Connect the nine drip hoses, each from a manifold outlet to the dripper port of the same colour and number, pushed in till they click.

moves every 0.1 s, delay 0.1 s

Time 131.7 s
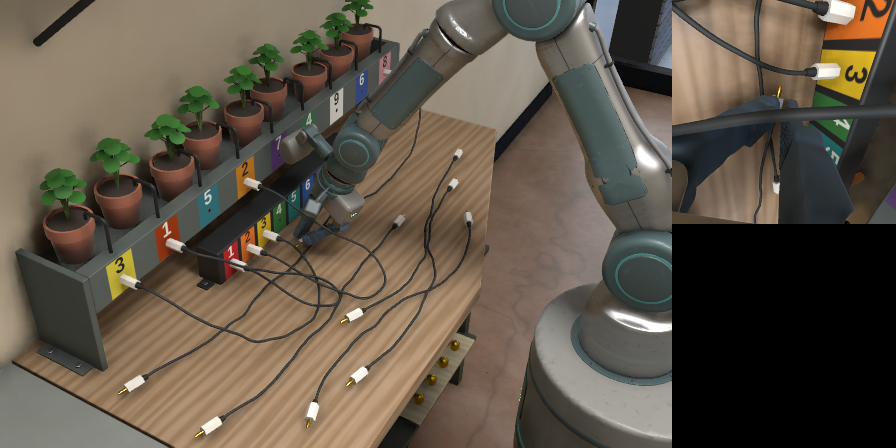C536 R486716543461589523437456564008e567588499

hold
hold
hold
R501494499500495500500
R502489498499489499500
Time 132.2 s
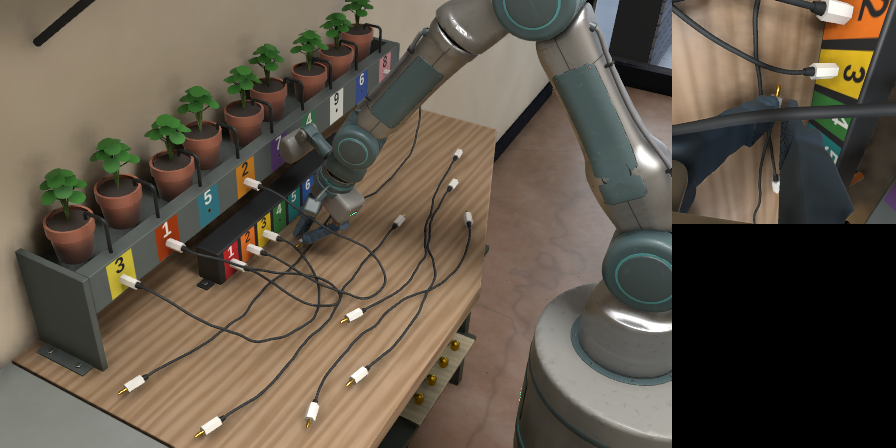C536 R486716543461589523437456564008e567588499

R504488497499483498500
R504489496499480498500
R505491495499476498516
R506491495499472498500
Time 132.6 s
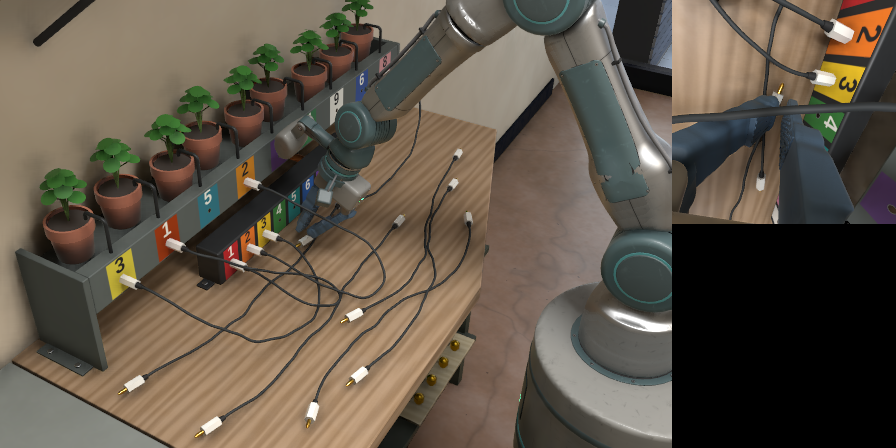C536 R487712542459591512423459548008e571586499

R507492495500469497500
R506493495500469497500
R506494495500469497500
R507495496501469497500
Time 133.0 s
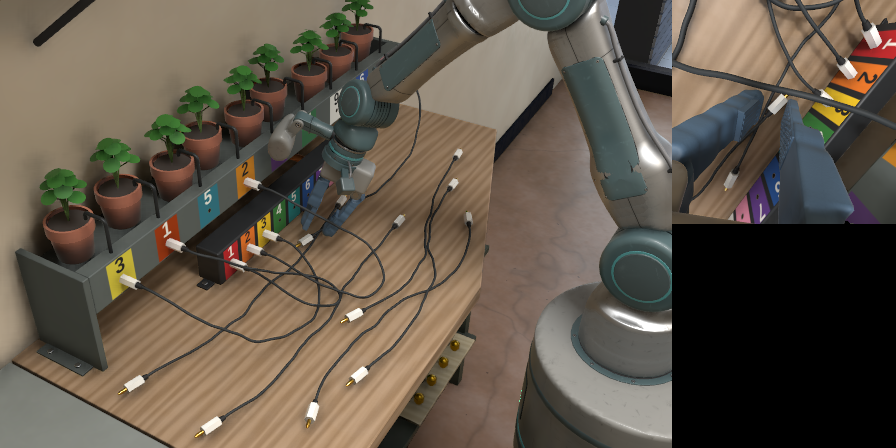C536 R490710540462592496408463512024e573586502

R507495496501469498500
R506495496501470498500
R505496497501470497500
R505496498502469497500
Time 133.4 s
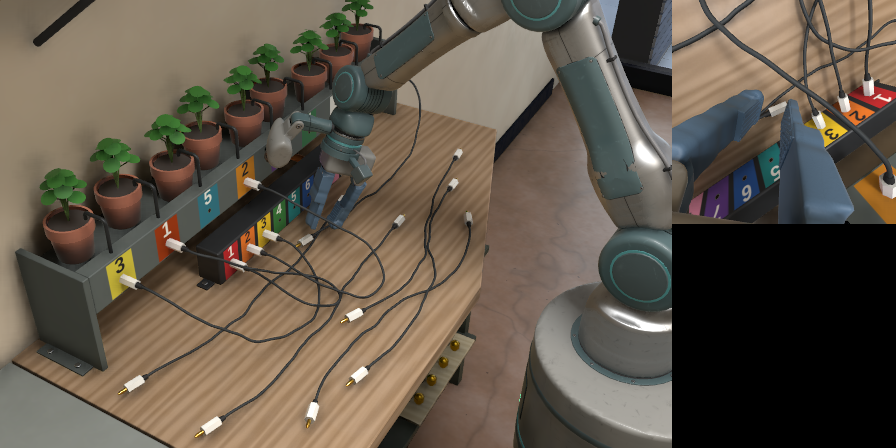C536 R492708538470594482410466472024e572588506

R505497498502469498500
R505496499502470499500
R504497499503470499500
R503497500503470499500
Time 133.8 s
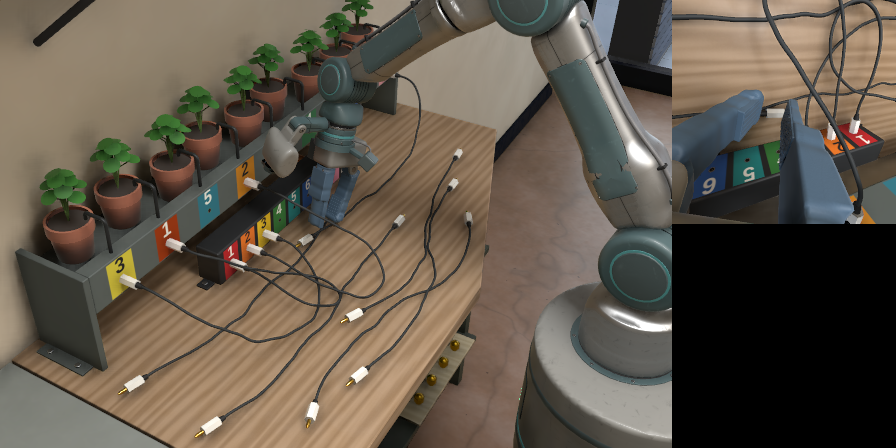C536 R494707538482595475429470436024e568591508

R502498500503469499500
R502498501503469499500
R501498501503470499500
R501498501503470500500
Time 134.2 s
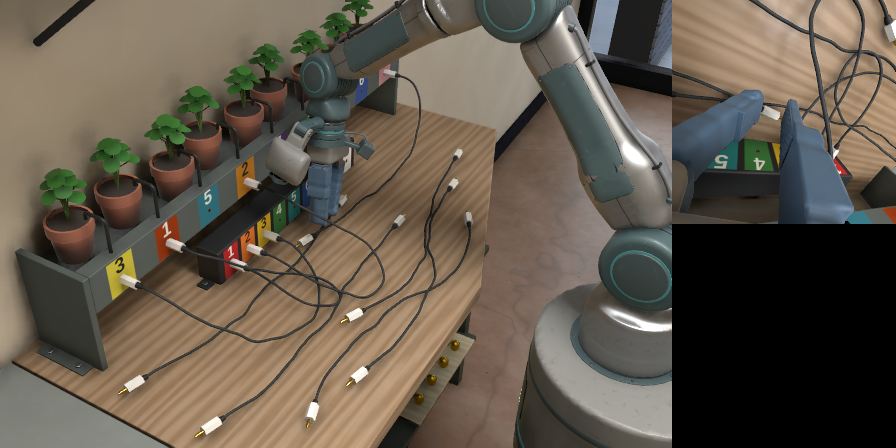C536 R494707539494597475463474411024e565593509

R500499502503470501500
R499499503503470501500
R498500504503470501500
R498500504503469501500
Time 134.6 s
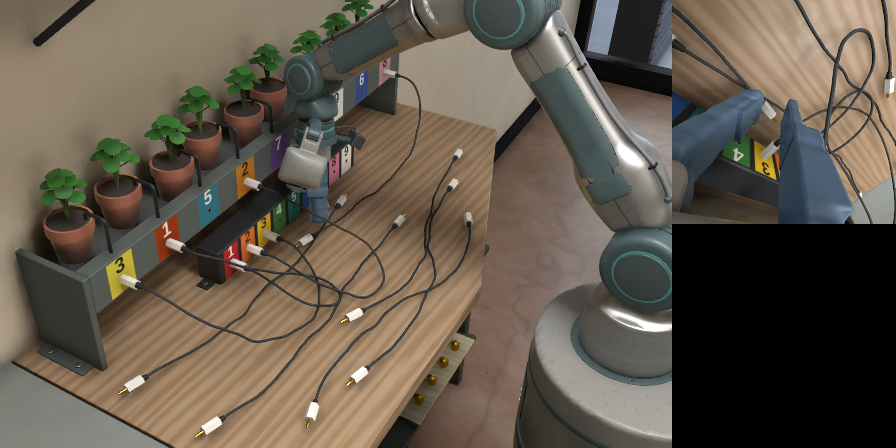C536 R494707540504598478503478402024e561596509

R498501503503469502500
R497502503503470502500
R497504503502471503500
R497505503502471503500
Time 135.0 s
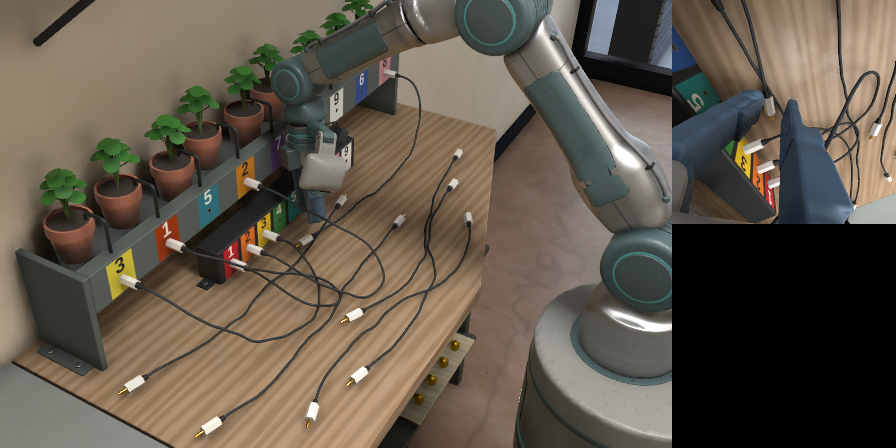C536 R493708541509598485544483412024e558597508

R498506503502475502500
R500507501501482502500
R501506500501489501500
R501503500
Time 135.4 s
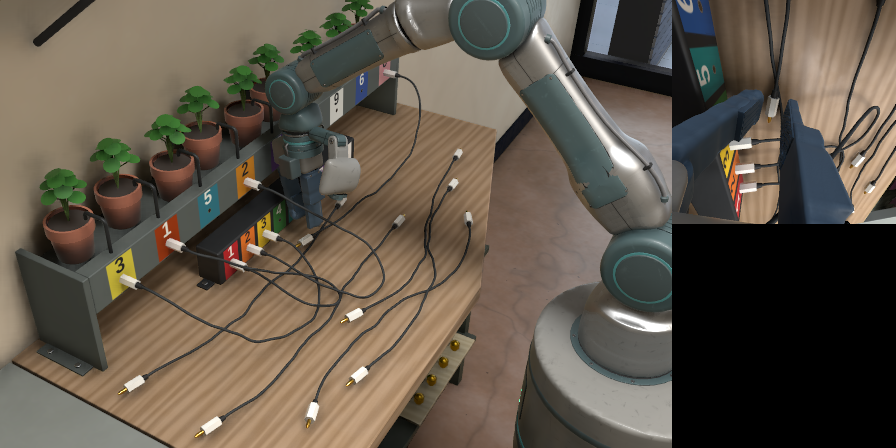C536 R492710542510599490569485429024e556599508

hold
hold
hold
R500507500500498500496
R499516500500497500500
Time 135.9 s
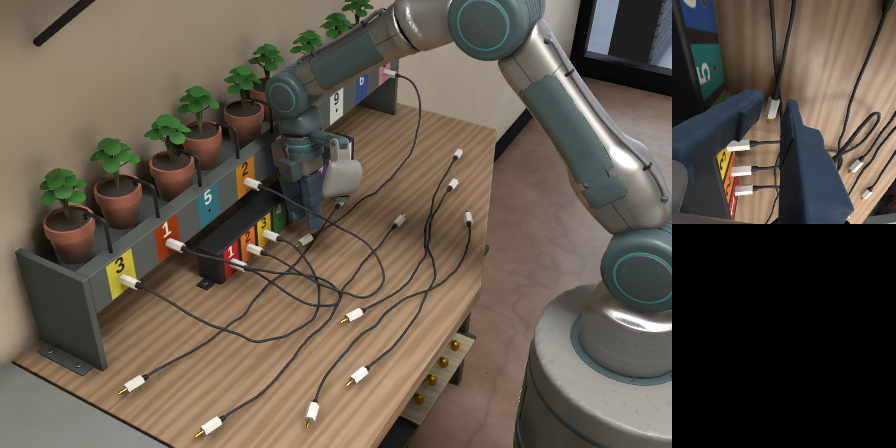C536 R492711543510599491572486432024e556599508

R500519499500497500500
R501514498
R502509498
R502508499
